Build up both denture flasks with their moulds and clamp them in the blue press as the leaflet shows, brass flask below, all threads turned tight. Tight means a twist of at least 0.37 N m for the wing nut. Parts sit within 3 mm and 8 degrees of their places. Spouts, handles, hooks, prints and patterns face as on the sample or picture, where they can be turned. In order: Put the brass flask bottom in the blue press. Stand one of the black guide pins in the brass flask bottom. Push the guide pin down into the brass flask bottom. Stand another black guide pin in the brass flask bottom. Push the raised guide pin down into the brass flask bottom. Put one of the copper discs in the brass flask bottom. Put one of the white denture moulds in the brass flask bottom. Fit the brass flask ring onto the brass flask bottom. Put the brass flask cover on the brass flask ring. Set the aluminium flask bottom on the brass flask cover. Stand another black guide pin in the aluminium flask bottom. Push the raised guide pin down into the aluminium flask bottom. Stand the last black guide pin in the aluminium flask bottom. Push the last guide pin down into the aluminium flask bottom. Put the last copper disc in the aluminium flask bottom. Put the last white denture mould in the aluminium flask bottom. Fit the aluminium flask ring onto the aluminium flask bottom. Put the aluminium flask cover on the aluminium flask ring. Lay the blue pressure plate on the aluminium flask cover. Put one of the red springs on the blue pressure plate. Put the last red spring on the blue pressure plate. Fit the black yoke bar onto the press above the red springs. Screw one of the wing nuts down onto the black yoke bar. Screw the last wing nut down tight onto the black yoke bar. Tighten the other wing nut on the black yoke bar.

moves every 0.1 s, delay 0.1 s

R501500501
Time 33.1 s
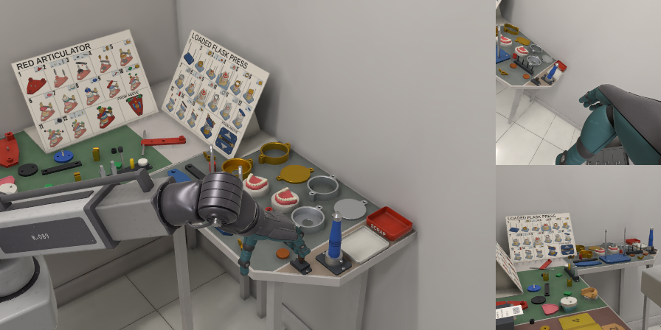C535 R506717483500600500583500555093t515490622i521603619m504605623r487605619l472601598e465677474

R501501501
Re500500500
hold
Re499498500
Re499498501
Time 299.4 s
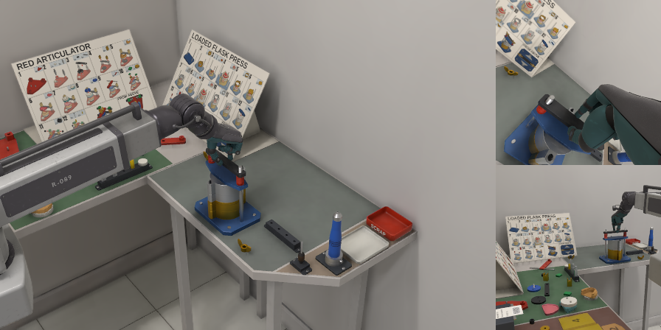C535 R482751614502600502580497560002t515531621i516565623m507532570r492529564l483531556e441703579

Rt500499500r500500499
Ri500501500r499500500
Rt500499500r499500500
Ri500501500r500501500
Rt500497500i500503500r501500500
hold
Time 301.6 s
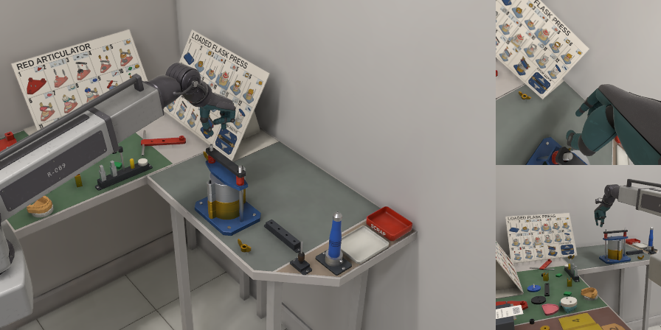C535 R476742641501600500574499567014t515524622i515570623m506536587r492532578l482532570e440695600

R489509554501494501500
R489510553500495501500
R489510553500494501500
R489509553501494500500
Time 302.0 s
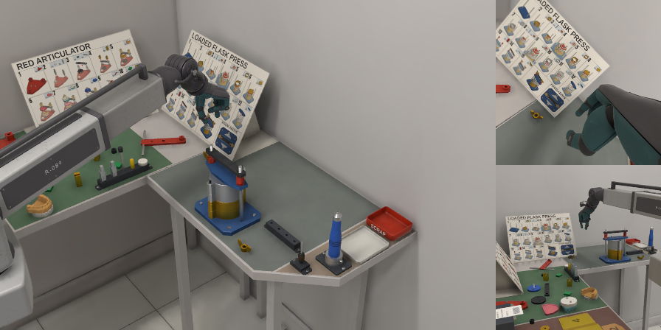C535 R471747664500600500568500573014t515524622i515570623m506536587r492532578l482532570e439698620

R492518544501495500500
R495533528
R498546513
R499553504501499500500
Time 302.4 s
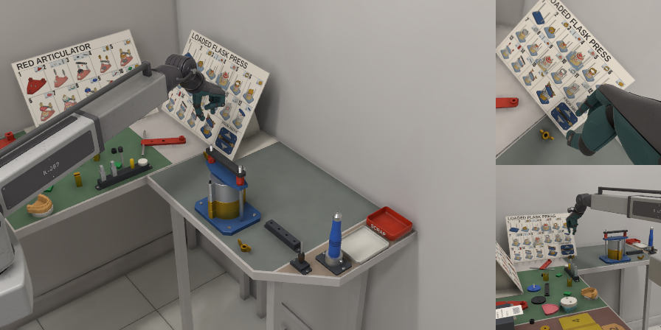C535 R468757680500600500564500577014t515524622i515570623m506536587r492532578l482532570e438705636

R500554500
R501552499
R501543499
R501531499
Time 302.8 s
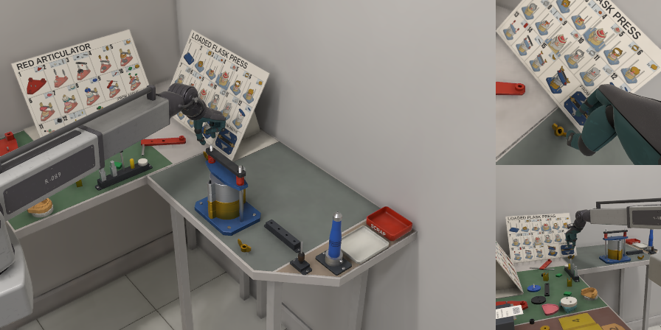C535 R467779681500600501563499578014t515524622i515570623m506536587r492532578l482532570e438724637

R501518499
R501508499
hold
hold
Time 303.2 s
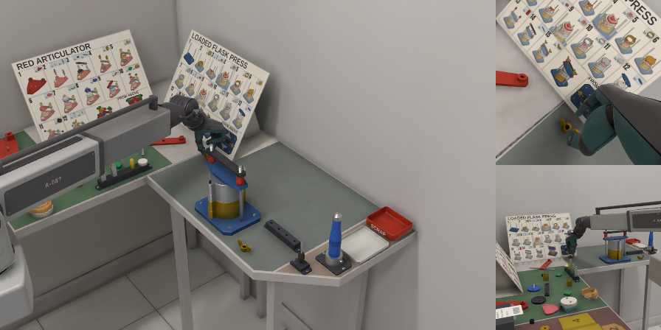C535 R467786681500600501563499577014t515524622i515570623m506536587r492532578l482532570e438733637

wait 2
R501507499500500501500
R501515499
R501519499
R500516500
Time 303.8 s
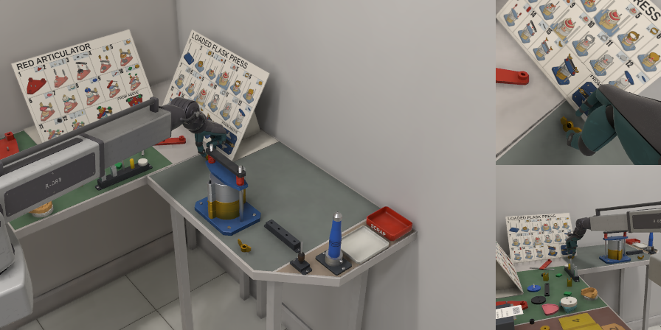C535 R467789681499600501563500577014t515524622i515570623m506536587r492532578l482532570e439735637

R500510500
hold
hold
hold
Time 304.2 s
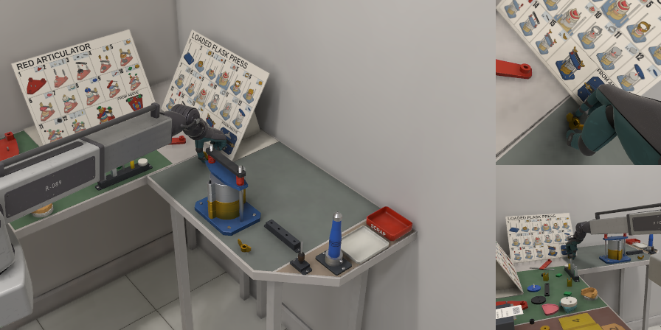C535 R467793681500600501563500577014t515524622i515570623m506536587r492532578l482532570e439739637

Rt500503500i500499500
Rt500506500i500495500
Rt500509500i501492499
Rt500509500i501490499
Rt500502500i500498500
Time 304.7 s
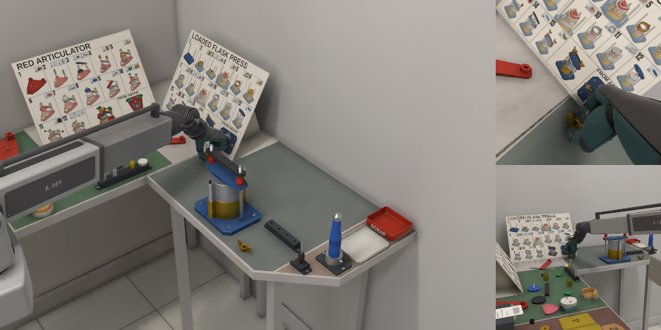C535 R467793681500600501563500577004t515531622i516564622m506536587r492532578l482532570e439739637

Rt501506497i501494499m500499497r500499496l501500498
Rt502511495i502488497m500498496l502499496
Rm501498496r500499496
R501495499t501513496i502487497m501498496r500499496l502499496
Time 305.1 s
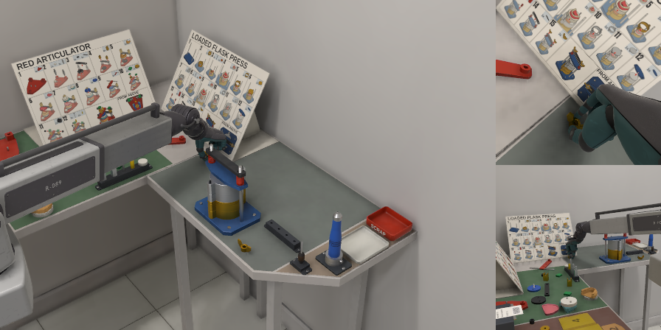C535 R467793681500600501563500577000t516533621i516562622m506535584r492531575l483531567e439739637

R501485499t500510497i501490498m500498496r500499496l501499496
R501473497t500505499i500495499m500499496r500499496l501499496
R502462494t500504499i500497499m500499496r500499496l501500497
R502454487500499500500m500499496r500499496
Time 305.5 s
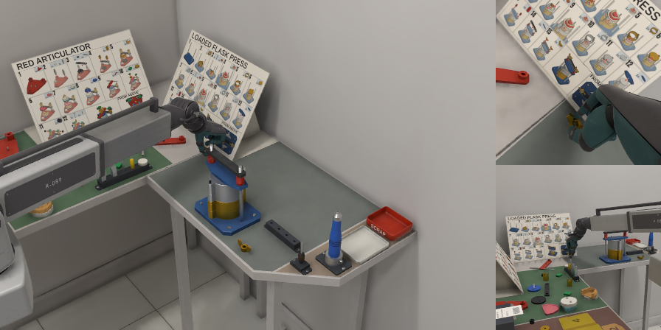C535 R467786680500600501563500577000t515532621i516562622m507533579r492530571l483530562e439734637

R503453479500498500500t501506498i501496499m500500496r500499496l501501498
R504456470500498500500t501507498i501494499m500500497r500499496
R505461463500498500500t501509497i501492498m500500497r500500496l500500498
R505466459500497501500t501510497i501490498m500500497r500500496l500500498
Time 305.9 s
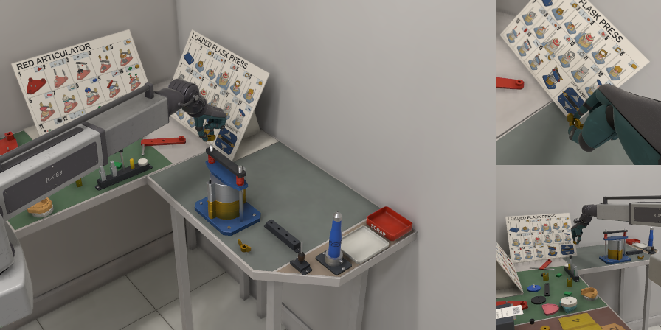C535 R468767670500600501561499579000t515533621i516563622m507532574r492529568l484531559e439718628

R505469457499497501500t501511496i501488497m500500497
R505470456499497500500t502512496i502487497m500500497r500500497
R505471455500497500500
R505470455t502515495i503485496
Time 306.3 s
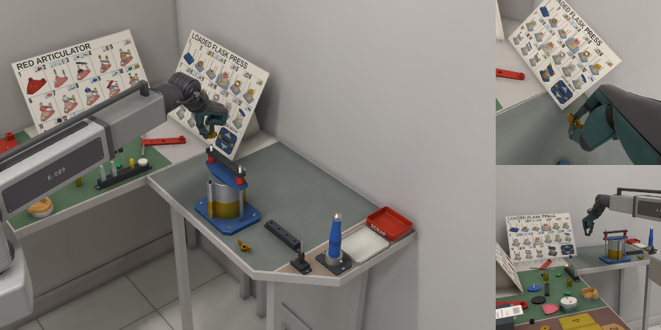C535 R470753652500600501558499582000t515533621i516561622m507532571r492529565l483531557e440706612

R505470455499498501500i502486496
R506472456499497501500
R506475459499497500500
R505486468500498500500
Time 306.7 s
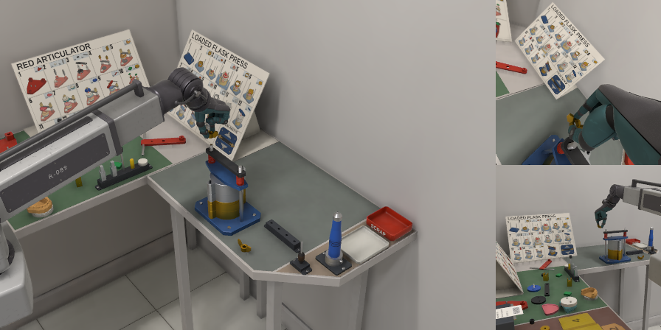C535 R472741634499600501555500584000t515533621i516561622m507532570r492529564l483531557e441696594

R503502483
R502511495t501513496i502488497l501500500
R501508500t501508498i501493499
Rt501507498i501494499m500500501r499501499l501500501
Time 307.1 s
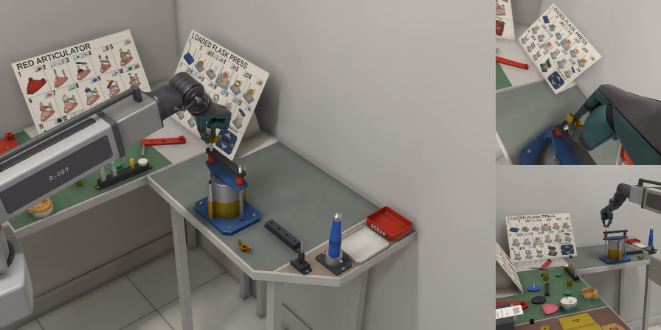C535 R472742627499600501554500584000t515534621i516562622m507532570r492529564l483531557e442695586

Rm500500502l500500502
Rm500500503r499501500l500500503
R500500500500501500500
R499502500500502499500
R499504500501502498500
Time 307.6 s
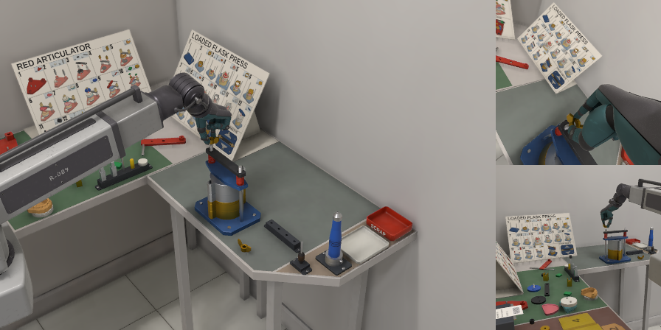C535 R472742628499600501554500584000t515533622i516562622m507532573r492529565l483531558e442695586

R500505500
R501505500
R501506500
R501506499
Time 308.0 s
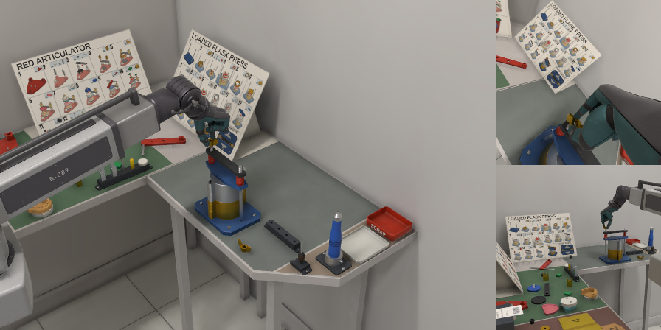C535 R472744628501600502556498583000t515533622i516562622m507532573r492530566l483530558e440697586

R501506499
R501506499
R501505500
R501504500
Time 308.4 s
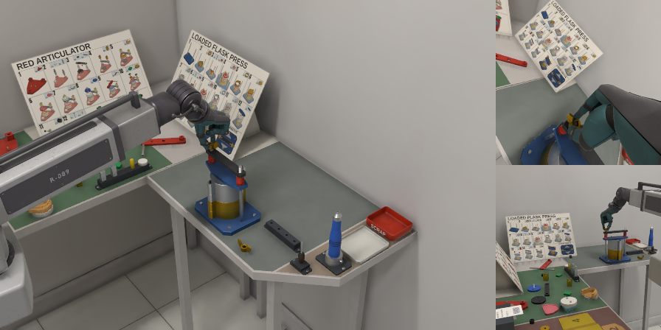C535 R472746628501600502556498583000t515533622i516562622m507532573r492530566l483530558e440699586

Rt501508498r500500499
R501500500i501493499
Rt501509497i501491498m500500499r500500498
Rm500500498l501500500
Ri501492498r500500497l501501499
R501500499m500500498
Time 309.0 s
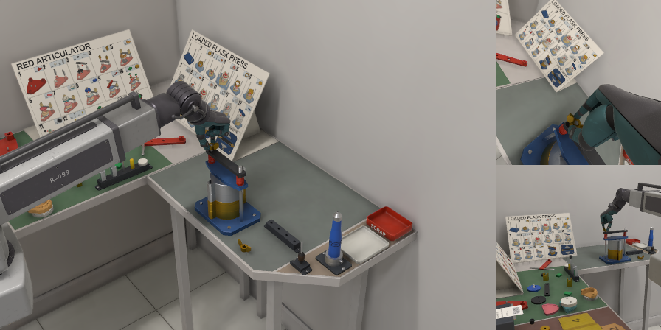C535 R472747628501600502556498583000t515533622i516562622m507532572r492529565l483531557e440700586

hold
R501500500500501500500t501507498i501493499l501500500
R501500500500516501500m500500501r499500499l501500502
R501500500500537501500m500500502r499500500
R502501500500550501500t501508498i501492498
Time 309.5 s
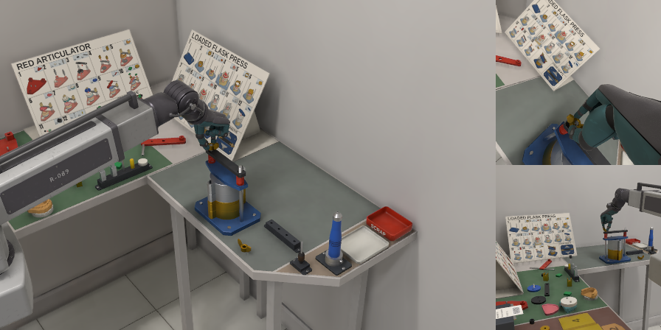C535 R472747628500600501568499573000t515534622i516562622m507532571r492529564l483531557e439700587

R502500500500553500500t502509497i501490498m500501500
R502499500500539499500t502510497i501488497m500500499r500500498l501500500
R502500499500519499500t502512496i501487497m500500498
Rt503512496
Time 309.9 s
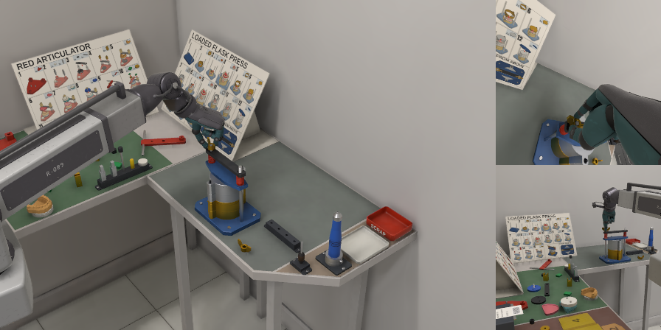C535 R472747628501600502598499520000t515534622i516562622m507533572r492529565l483531558e429700599

Rt502509497i501491498
Rm500500499
Rt500504499i500496499r500500499
Rt499500500i500501500m500500501r499500500l500500501
R500499498m500500501r499500500l500500501
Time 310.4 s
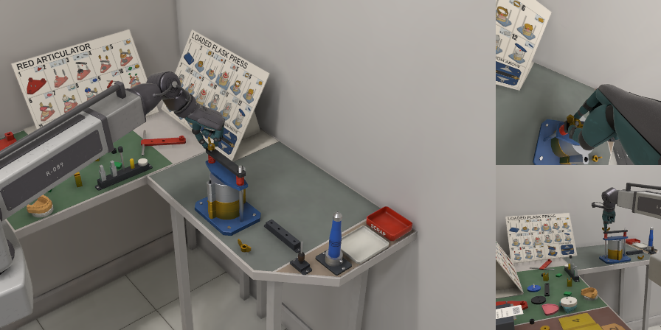C535 R472747628501600502598499519000t515533622i516562622m507533570r492529564l483531557e429700600

R500498497500500501500t500499500r500500499l501500500
R499498497i500499500r500500499l501500500
R498497496499500501500t500498500i499500500
R497498495t500494500i499503500m500500502r500500502l500500502
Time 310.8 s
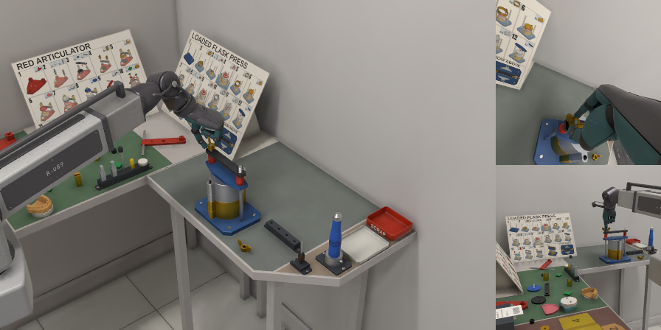C535 R472747627500600501598500519002t515532622i516566623m507533571r492529565l483531557e429699599

R497499494t500491500i499506500m500500506r500500503
R497500493t500489500i500510500m500501505r500499506l500501508
R496500491t500489500i500512499m499502510r499501509l500500505
R495500490t500492500l500501508
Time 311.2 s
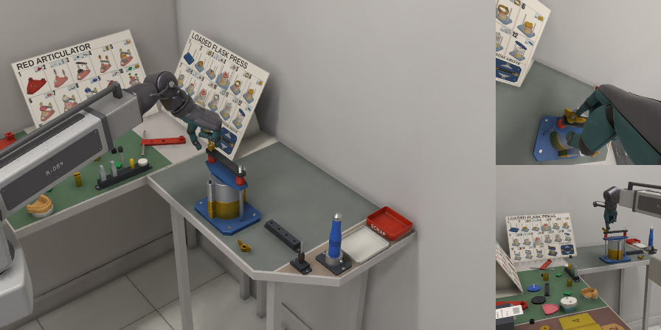C535 R470746625500600501598500519017t515522622i515575623m507533576r492529570l482531562e427699598

R493500490i500503500m500502505r499502505l500501506
R490500492i500499500m500501503r500502504l500501506
R487500495m500501503r500501502l500501502
R485500499i500496500m500501503l500501502
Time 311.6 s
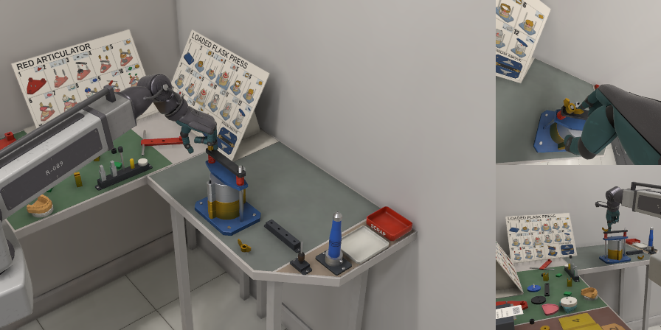C535 R466746621500600501598500519028t515516622i515583623m506535584r491531578l482532569e424699594

R486500504i500495500m500501502
R489500509i500494500
R492500512i501493501
R497500515i501493501
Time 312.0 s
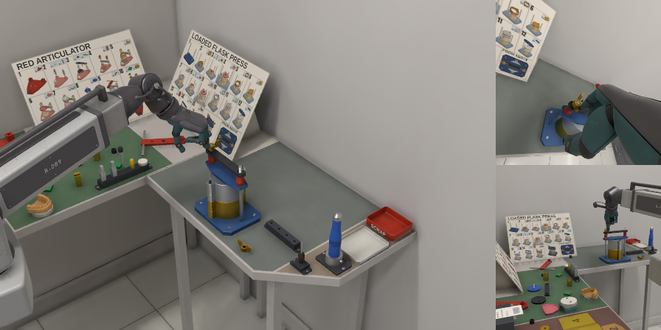C535 R461746623500600501598500519028t515516622i514582622m506536586r491531578l482532570e419699595

R503500515
R509500513i501497500
R513500510i501500500
R516500505i501502500
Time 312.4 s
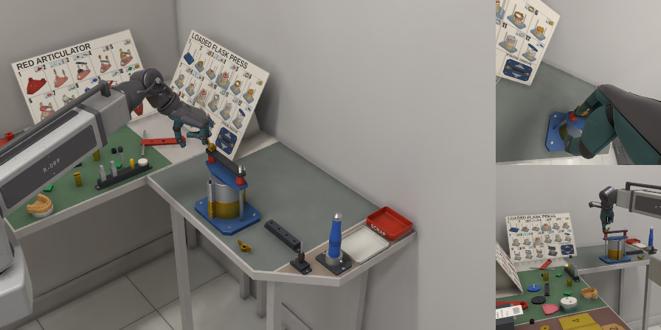C535 R462746629500600500598500519024t515516622i515573623m506536586r491531578l482532570e420699600

R517501499i500505500
R515501493i500507500
R513501488i499509500
R508501485i499509499
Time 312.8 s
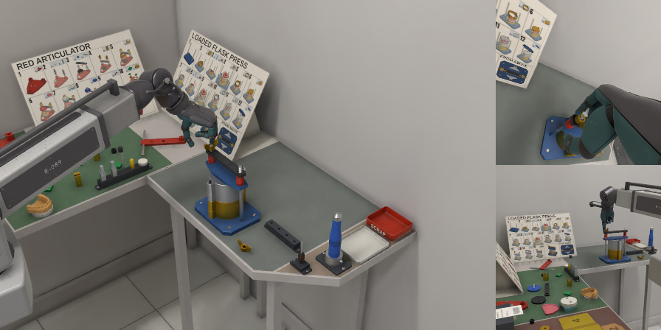C535 R467746629500600501598500519024t515516622i517574623m506536586r491531578l482532570e425699601

R503501482i498507499
R497500483
R492500486i498502500
R488500491i498499500
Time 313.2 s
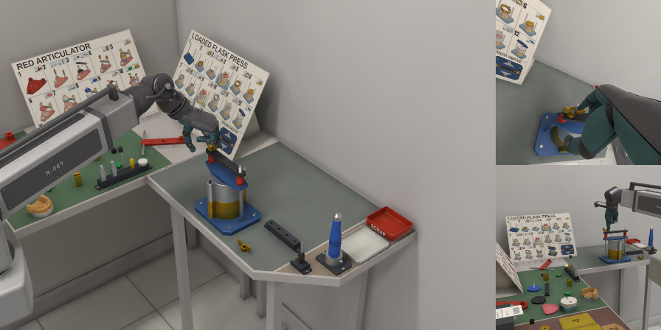C535 R468746623500600501598500519029t515516622i516584622m506536586r491531578l482532570e425699596

R486500496i498496500
R486500502i499494500
R487500508i500493501
R492500512i501492501
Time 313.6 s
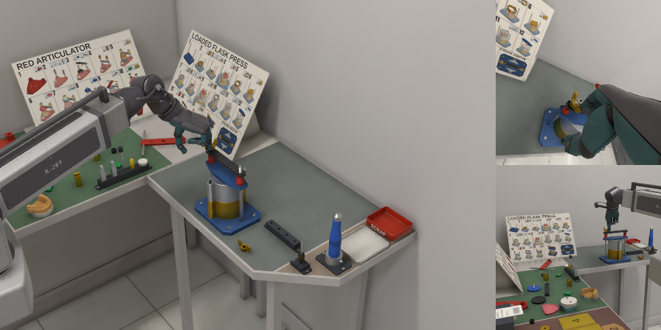C535 R462746622500600501598500519030t515516622i513585622m506536586r491531578l482532570e420699594

R496500515i501491501
R502500516i502492500
R508500514i501498500
R512501510i501502500
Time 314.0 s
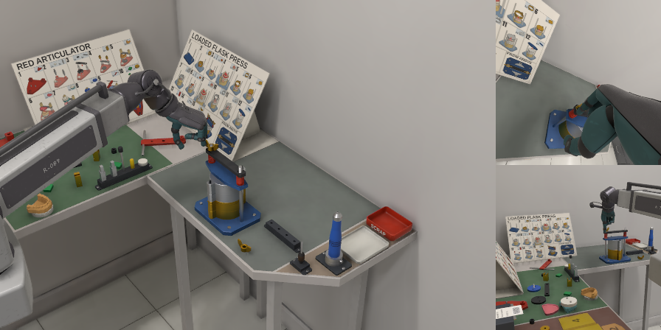C535 R460746628500600500598500519024t515516622i514574623m506536586r491531578l482532570e419699599

R515501506
R516500500i501505500
R517500494i501506500
R514500489i500508500
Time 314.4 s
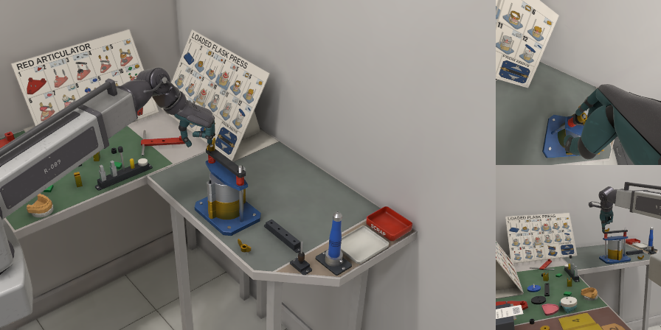C535 R466746630500600501598500519024t515516622i516573623m506536586r491531578l482532570e423699602

R510501485i499509500
R504501483i498507500
R498500483i498505499
R492500486
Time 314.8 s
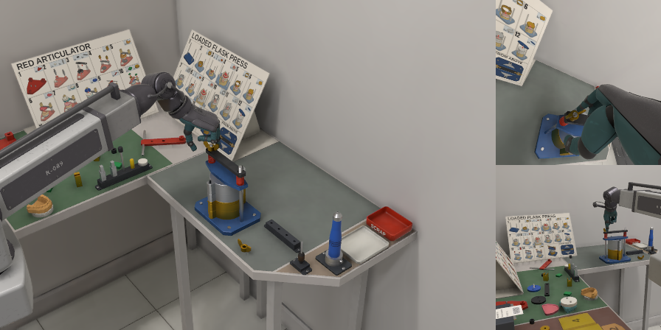C535 R468747624500600501598500519028t515516622i516583623m506536586r491531578l482532570e426699597

R488500490i498499499
R486500496i499497500
R486500501i499494500
R488500507i500493500
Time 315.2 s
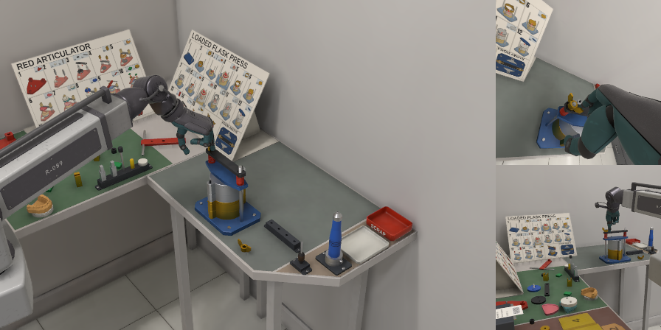C535 R463747621500600501598500519031t515516622i514586622m506536586r491531578l482532570e422699593

R491500511i500491500
R495500514i501491500
R500500516i502493500
R507501515
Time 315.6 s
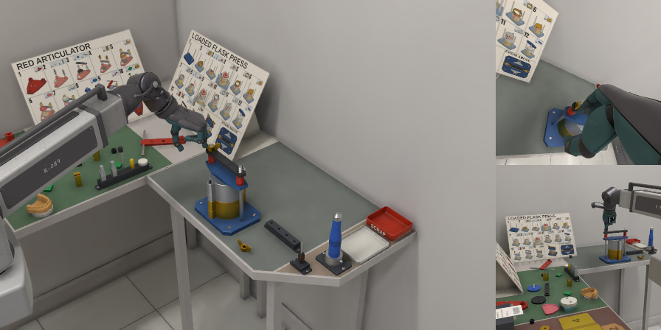C535 R460747626500600501598500519027t515516622i514579622m506536586r491531578l482532570e418699597

R512501512i501498501
R515500507i501501501
R517500501i501503501
R516500495i500505500
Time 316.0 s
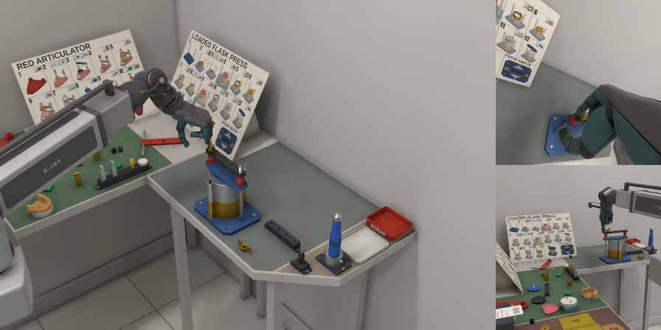C535 R464747630500600500598500519023t515516622i516573623m506536586r491531578l482532570e422699602

R514501490i500507500
R510501488i499509500
R507501487i498511500
R505501489i498511500
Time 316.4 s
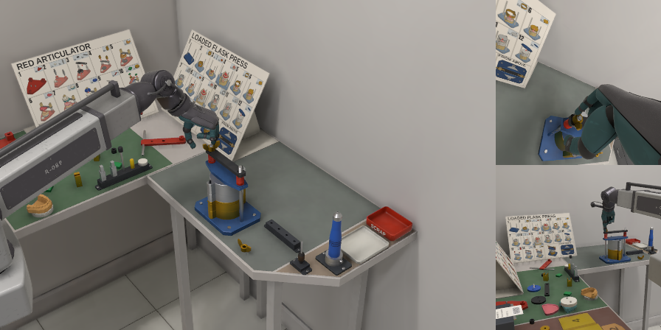C535 R468747628500600501598500520024t515516622i518574623m506536586r491531578l482532570e426699600

Ri497509499
Ri496507499
Ri495506499
hold
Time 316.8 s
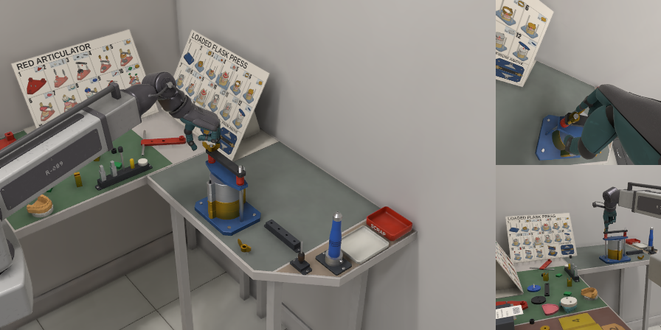C535 R469747626500600501598500520027t515516622i517580623m506536586r491531578l482532570e426699598

Ri495504499
Ri496502499
Ri496502498
Ri497501498
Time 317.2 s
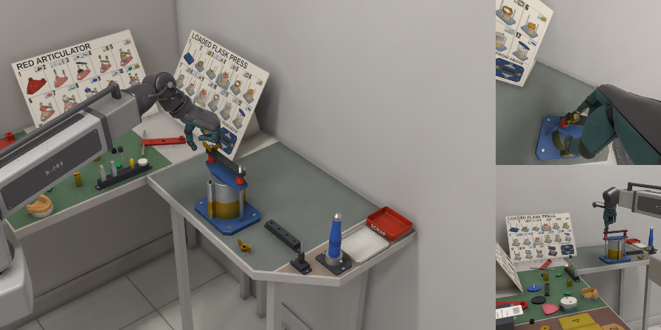C535 R469747626500600501598500520028t515516622i515582623m506536586r491531578l482532570e427699598

R501500498i498500500
R501499501t500504500i500495501
R500498504t500507500i500492501
R500495504t500509500
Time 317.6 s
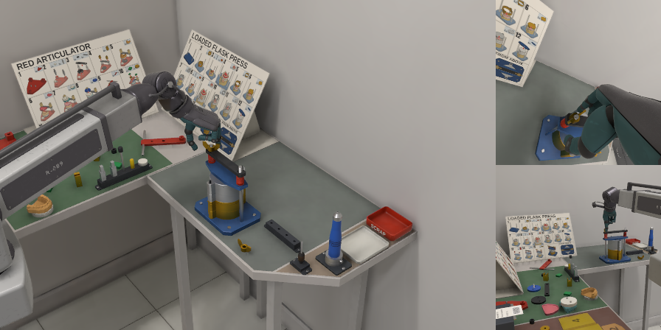C535 R469747627500600501598500519026t515518622i515580623m506536586r491531578l482532570e427699598

R500490503i500492500
R500485502t500499499i500492499
R501482500t502515495i503475495m500499497r500499497l501499498
R501479498t500499500i500498500m500500501r500499500l500500501
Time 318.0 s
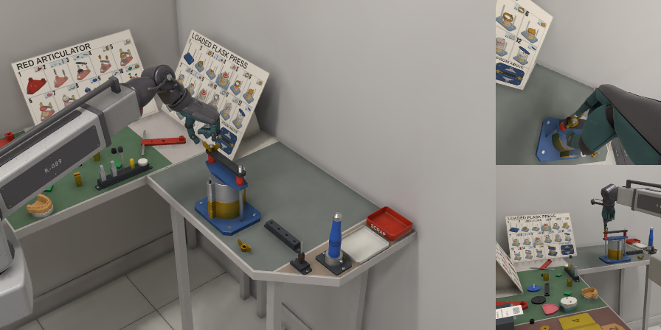C535 R469742628500600501598500519014t515524622i515569623m506536586r491531578l482532570e426696600

R503479495501499500500t500499501i500504501m500500501r500500501
R511486480500494500500t500510497i501494498m500500499r500500498l501500500
R518495464500489500500t500499501i500505501m500500501r500501500l501501501
R523502453500486500500
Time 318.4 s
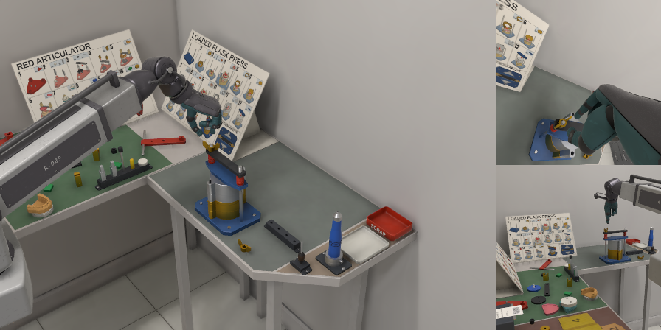C535 R471735623500600501597500524000t516533620i516560622m506536585r491531577l482532569e428690597

R525506450500486500500r500500501
R525508450500486500500i499503500l500500501
R525508449500485500500
R525511450500485500500
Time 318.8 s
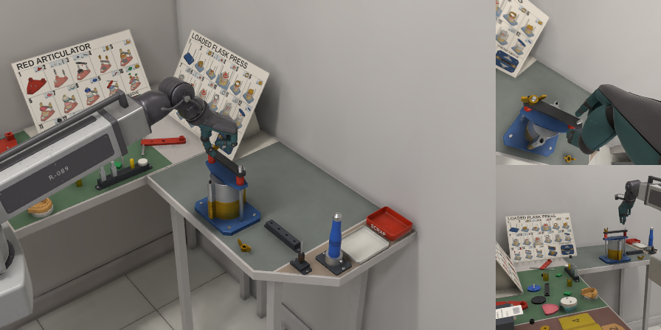C535 R481737602500600501590500544011t515526622i515569623m506536587r491532579l482532570e437692575

R524515451500486500500
R522524456500487500500
R519533462499489499500
R514543472499492499500
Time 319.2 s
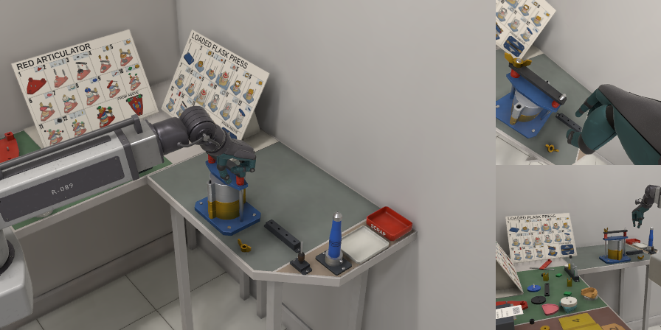C535 R490746583499600502579499561011t515526622i515569623m506536587r491531579l482532570e447697555

R510549482500495500500
R506554490500497500500
R502555497
R500554500
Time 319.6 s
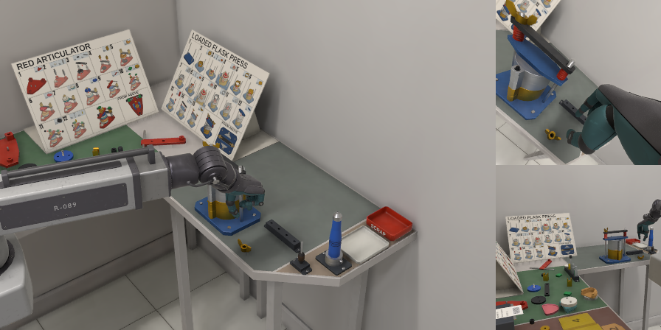C535 R493766576500600502574499567011t515526622i515569623m506536587r491531579l482532570e452713546

R500548501
R500537500
R500526500
R501513500
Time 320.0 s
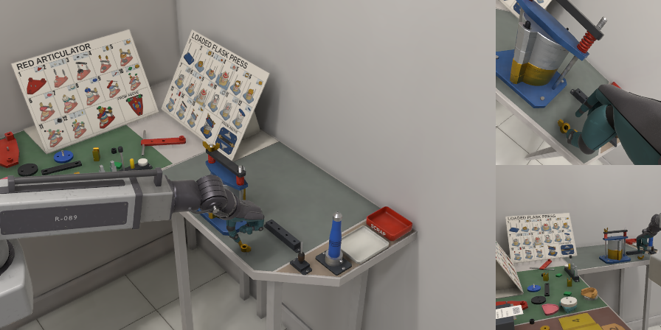C535 R493785576500600501574499567011t515526622i515569623m506536587r491531579l482532570e452729546

hold
hold
hold
R501507500499499500500
R502514500
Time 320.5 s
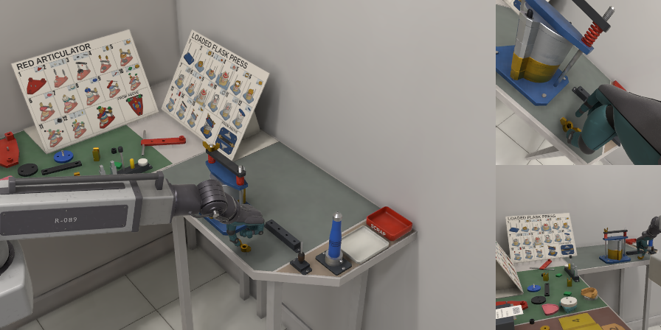C535 R493787576500600501575499567011t515526622i515569623m506536587r491531579l482532570e452732547

R502516501
R501514500
R500509500
hold
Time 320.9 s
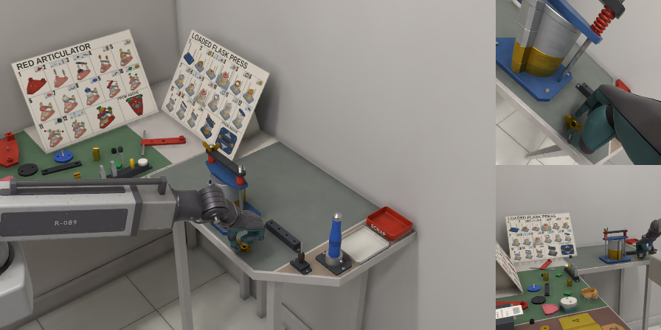C535 R494792576500600501574499567011t515526622i515569623m506536587r491531579l482532570e453737547

hold
hold
Rt500505500i500498500
Rt500506500i501495500
Rt500506500i501492499
